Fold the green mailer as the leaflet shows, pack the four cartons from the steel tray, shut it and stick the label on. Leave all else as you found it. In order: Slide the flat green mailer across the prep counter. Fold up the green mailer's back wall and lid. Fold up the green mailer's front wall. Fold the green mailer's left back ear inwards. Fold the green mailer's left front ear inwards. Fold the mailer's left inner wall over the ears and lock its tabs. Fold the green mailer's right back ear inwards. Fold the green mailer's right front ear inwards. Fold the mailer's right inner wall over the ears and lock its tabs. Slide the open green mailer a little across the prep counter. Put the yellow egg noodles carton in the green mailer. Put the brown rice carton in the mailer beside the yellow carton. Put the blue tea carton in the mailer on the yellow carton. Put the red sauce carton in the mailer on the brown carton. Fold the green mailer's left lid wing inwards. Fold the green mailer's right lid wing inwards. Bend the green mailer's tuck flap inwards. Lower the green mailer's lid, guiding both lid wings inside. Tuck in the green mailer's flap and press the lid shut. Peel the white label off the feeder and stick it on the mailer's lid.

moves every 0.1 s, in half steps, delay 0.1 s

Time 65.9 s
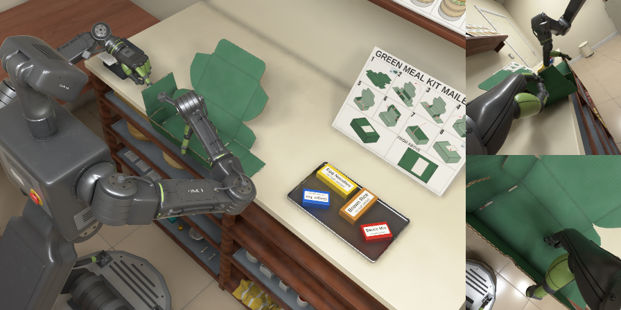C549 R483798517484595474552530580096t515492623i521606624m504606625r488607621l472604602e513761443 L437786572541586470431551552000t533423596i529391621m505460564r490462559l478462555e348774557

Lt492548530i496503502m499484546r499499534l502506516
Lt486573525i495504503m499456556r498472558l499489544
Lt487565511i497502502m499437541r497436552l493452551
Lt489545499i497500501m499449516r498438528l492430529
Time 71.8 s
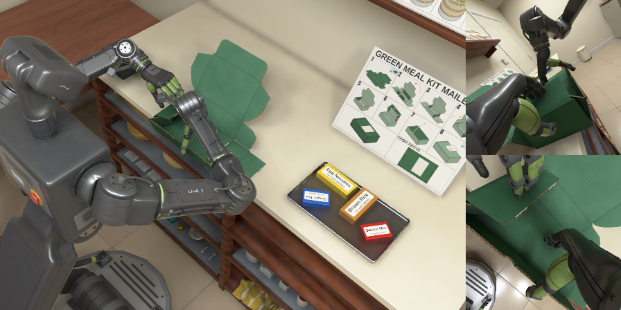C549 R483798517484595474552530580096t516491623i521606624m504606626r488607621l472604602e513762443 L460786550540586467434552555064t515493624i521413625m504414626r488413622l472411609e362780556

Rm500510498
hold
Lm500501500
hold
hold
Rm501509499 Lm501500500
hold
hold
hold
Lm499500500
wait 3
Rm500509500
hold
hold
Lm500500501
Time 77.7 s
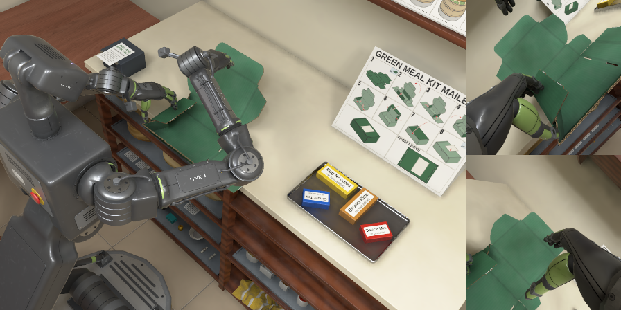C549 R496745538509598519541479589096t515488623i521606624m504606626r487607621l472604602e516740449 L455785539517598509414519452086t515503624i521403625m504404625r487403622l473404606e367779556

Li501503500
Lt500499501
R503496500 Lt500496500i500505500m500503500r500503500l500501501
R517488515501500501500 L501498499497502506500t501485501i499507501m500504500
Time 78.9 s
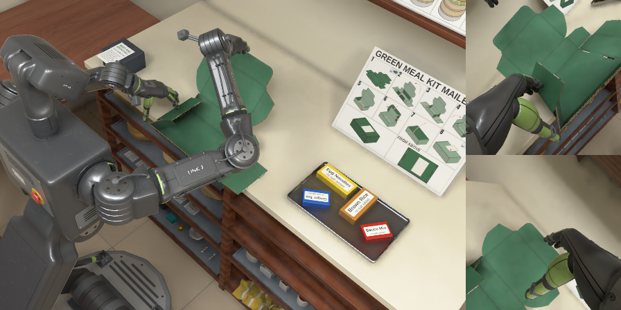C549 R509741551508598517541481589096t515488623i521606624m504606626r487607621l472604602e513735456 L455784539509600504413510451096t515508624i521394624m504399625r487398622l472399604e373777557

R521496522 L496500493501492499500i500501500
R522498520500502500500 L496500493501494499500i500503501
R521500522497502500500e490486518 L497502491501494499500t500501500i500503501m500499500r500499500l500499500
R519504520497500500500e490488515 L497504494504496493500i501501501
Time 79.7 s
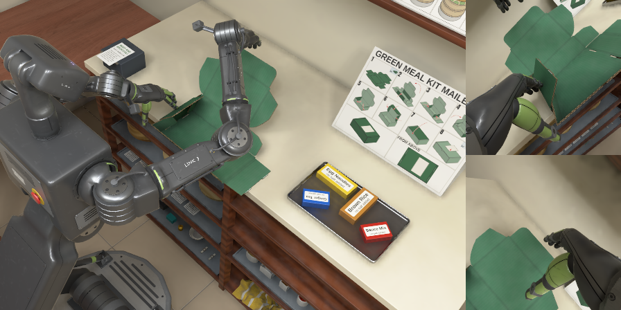C549 R517742560506599514541485590096t515488623i521606624m504606626r487607621l472604602e509732462 L454785537515598509418518445096t515509624i521395625m504398625r487397622l472399604e371779556

Li500504501
hold
Li501504501
Li501504501
R499496496
Li501504502
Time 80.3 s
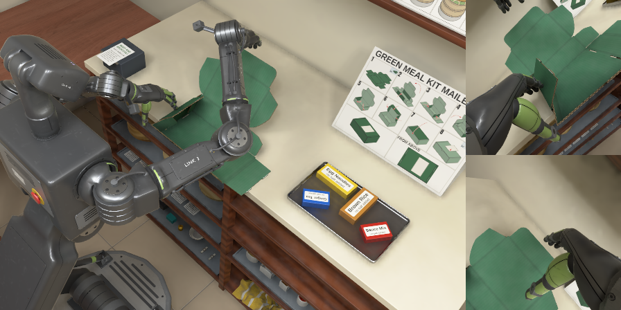C549 R517742559506599514541485590096t515488623i521606624m504606626r487607621l472604602e509732462 L454785537515598509418518445096t515509624i521397625m504398625r487397622l472399604e371779556

hold
R500498497
Li501504501
R493508479496492501500
R480522442491480503500
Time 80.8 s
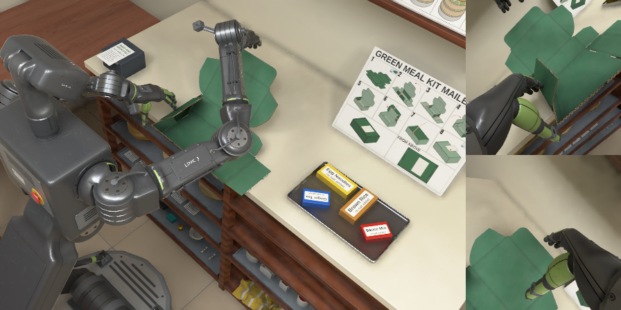C549 R517742559506599514541485590096t515488623i521606624m504606626r487607621l472604602e509732462 L454785537515598509418518445096t515509624i521398625m504398625r487397622l472399604e371779556

R474534414487472504500 L500500497
R471536409484468504500 Li501502501
R472540416483466505500
R474546423483466502500
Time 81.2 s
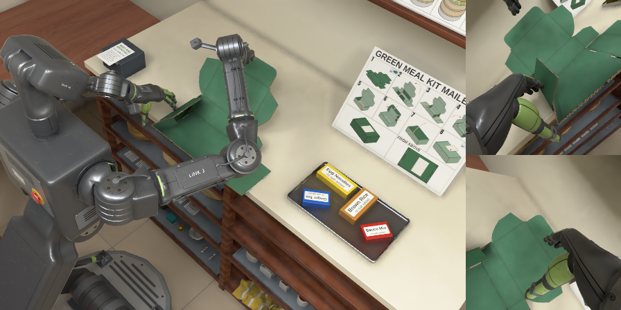C549 R512749544502600507524493597096t515488623i521606624m504607626r487607621l472604602e515738451 L454785537515598509418518445095t515509624i521399626m504398625r487397622l472399604e371779556

R475554433484466501500 Li501501500
R477560444484466501500
R480564450484466501500
R483566453486466500500 Li500498499
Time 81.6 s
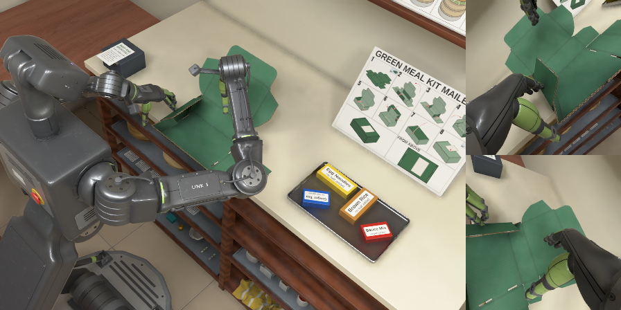C549 R506762528501600494496506600096t515488623i521606624m504607626r487607621l472604602e519747440 L454785537515598509418518445094t515509624i521402627m504398625r487397622l472399604e371779556

R481566454484466498500 Li500496499
R481566454484466498500e502522473
R483566459487468498500 Li501495498
R484566463487472498500
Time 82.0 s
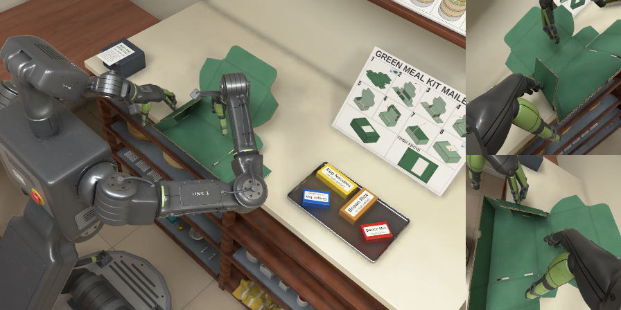C549 R503775519505599485474516595096t515488623i521606624m504607626r487607621l472604602e519752435 L454785537515598509418518445095t515509624i521400626m504398625r487397622l472399604e371779556

R484568468489478497500 Li501498499
R484570477492484497500
R485562484493488498500
R490550490496492498500 Li501496498
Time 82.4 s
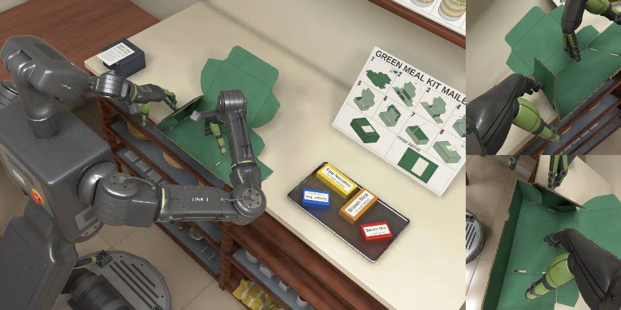C549 R500792512510597478457524587096t515488623i521606624m504607626r487607621l472604602e518759431 L455785537515598509418518445095t515509624i521399626m504398625r487397622l472399604e371779556

R494536494
R497528497499500499500 Li501496498
R499518499 Li500495497
Li501494497
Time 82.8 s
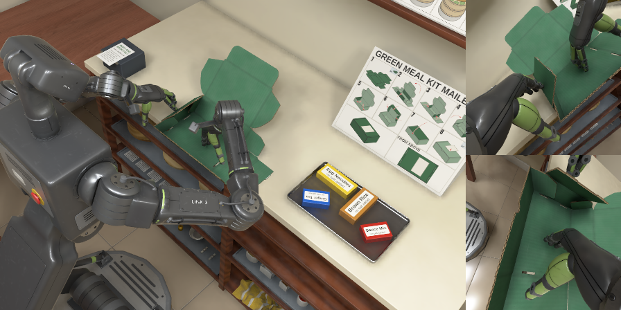C549 R499799511511597478455525586096t515488623i521606624m504605625r487607621l472604602e517761430 L454785537515598509418518445095t515509624i521399626m504398625r487397622l472399604e371779556

R502514496 Li501493497
Rm499503500 Li501493496
Li501492496
Rm499505501 L503496497504498496500t500497501i500498499r500502500l500501500
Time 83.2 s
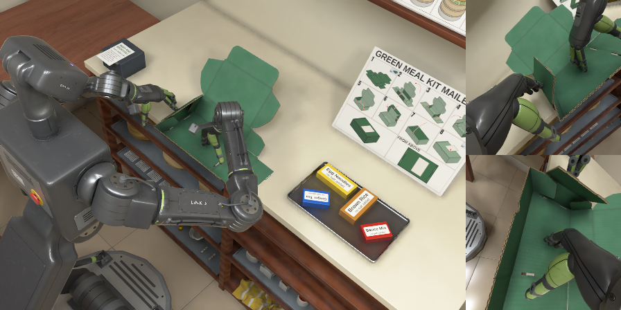C549 R499799512511597479455524586096t515488623i521606624m505604625r487607621l472604602e517762430 L454785537515598509418518445096t515509624i521396625m504398625r487397622l472399604e371779556

L509492492509492489500t500488503i500505502m500503500
Rm499506501 L514490486512488483500t501478503i500511503m500506500
L516490485513488482500t501470502i500515503m500508500
Rm498507500 L512494489515492481500t500511498i501497499m500497500r500498500l499495498
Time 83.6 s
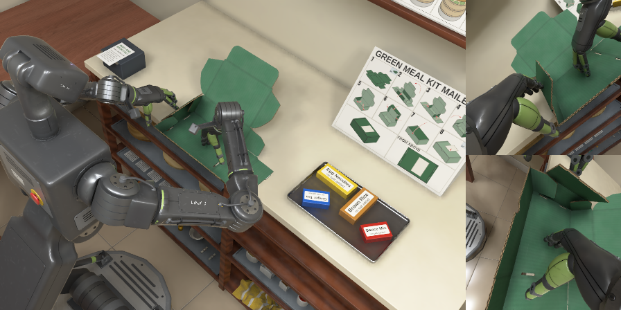C549 R499799512511597479455523586096t515488623i521606624m505604625r487607621l472604602e517762430 L456784536521596516423526442082t515497627i520401626m504401625r487399622l473403606e373781555

L509502492515498481500i501491498
Rm498507500 L507510496513502482500i502487497r500499500
Rm498508500 L504512499513506482500t500509498i501493498
L506512500512508486500t500497500i501504500m500504500r500505500l500504502
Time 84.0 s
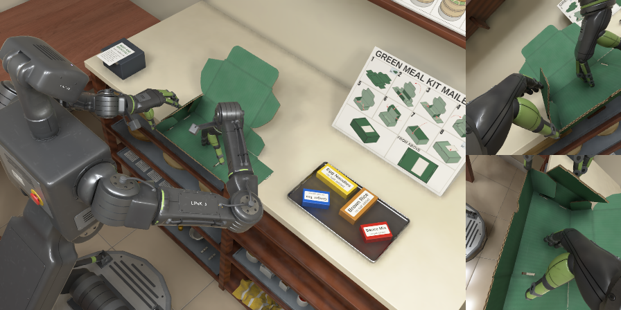C549 R499799511511597479455523586096t515488623i521606624m504605625r487607621l472604602e517762429 L459784535536589527430545445096t515509624i521396625m504398625r487397622l472400604e370785552

L507512504507510493500t500490501i500511501
Rm499508500 L510514507504512496500t500485502i500507501m500505500r500505500l500504502
L510510510502514496500t500492502i500506500m500505500r500505500l500502501
L510510510501514499500i500504500
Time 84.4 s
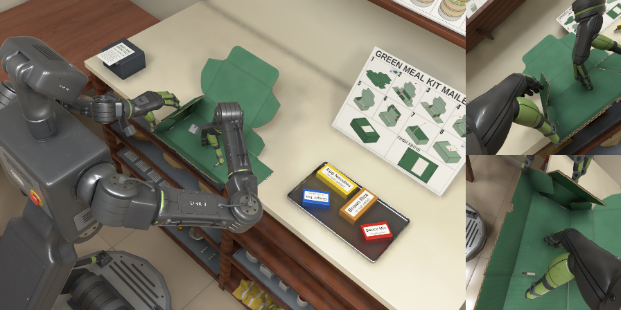C549 R499799511511597480455523586096t515488623i521606624m503605625r487607621l472604602e517762429 L460785534542586529429551451094t515511621i521402625m504402625r487402622l472404606e366784552

Rm500508499 L511510512501514499500m500503500e474480513
Rm500509499 L508508509500514500500t498491499i501506500m500505500r500505500l500504502
R500514497 L504506507499514501500t498495500i501506500m500505500
L504506507500512503500t498494500m500504500r500504500l500504501
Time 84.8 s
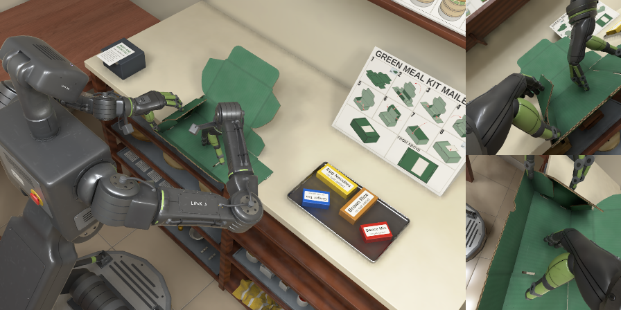C549 R499799511511597480455523586096t515488623i521606624m504606626r487607621l472604602e517762429 L462786535546586524424552460078t518500624i521406625m504408625r488408622l472407608e360780556

L506506506500512503500t497493501i500506501
L506508506498514504500t498476500i500513501m500505500
Rm500509499 L505506509498514504500t499463496i500521500m500509499
L503504509498510504500t499469495m500509499
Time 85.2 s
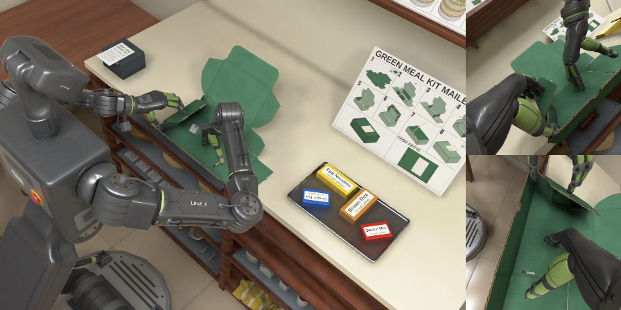C549 R499799511511597480455523586096t515488623i521606624m504606625r487607621l472604602e517762429 L464787535546587519420550466059t518487625i520413626m504413625r488411622l472410608e358777557

L501504504t498488497i500510499m500504499
L500504503500502503500t496495498i501516498m500509499r500512500l500505502
Lt495500500i501513499m500507500r500518500l500517501
Lt495502500i501511499m500505500
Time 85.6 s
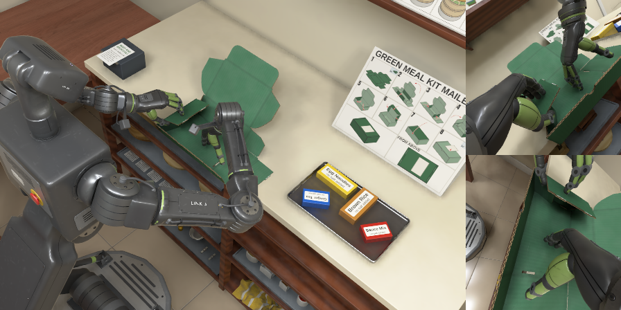C549 R499799511511597480455523586096t515488623i521606624m504606625r487607621l472604602e517762429 L464787536547587517419550469038t521472623i520417625m504421624r488414622l472410609e357776558

Lt495503501m500501501r500509500l501512499
L499500501500500500500t495503501
Rm500509498 L499500501t495514501i501496500m500489501r500491500l500495501
Lm500487500r500481500l500481499
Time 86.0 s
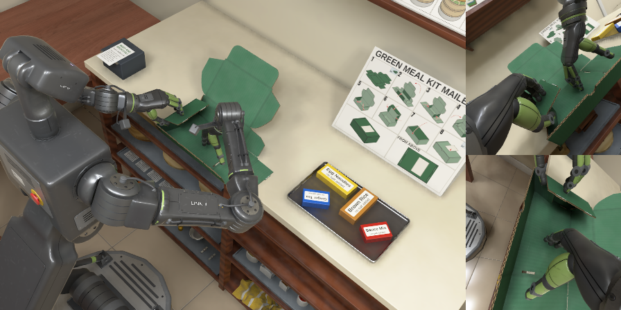C549 R499799511511597480455523586096t515488623i521606624m504606625r487607621l472604602e517762429 L464786536548586518420551469037t520476624i520421625m504426625r488430622l473428609e357777558

Ll500483499
hold
hold
Rm499508500 L500500500500500500500
